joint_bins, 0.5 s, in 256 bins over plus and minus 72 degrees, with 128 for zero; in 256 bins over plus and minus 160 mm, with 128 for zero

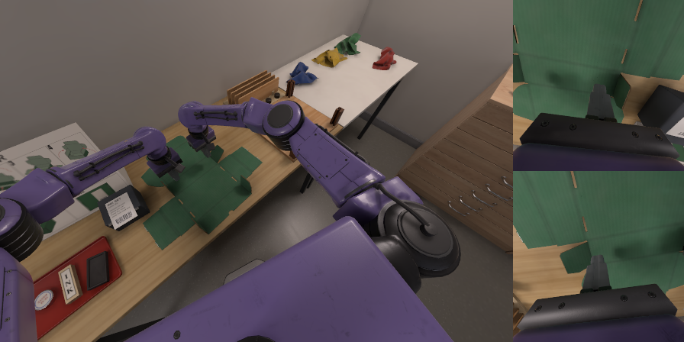R joints 89 3 61 44 -46 -81 41, 633 -60 76, 2 1 -100, -34 94 0, 0. L joints 92 16 65 68 -56 -80 92, 582 86 74, 0 0 -100, -33 94 0, 0. Torso joints 772. Base. Camera 112 -31 694, 48 -24 -84, -45 -89 0

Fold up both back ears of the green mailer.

127 140 129 128 124 133 115 0 120 123 128 118 124 133 124 0 127 128 128 128
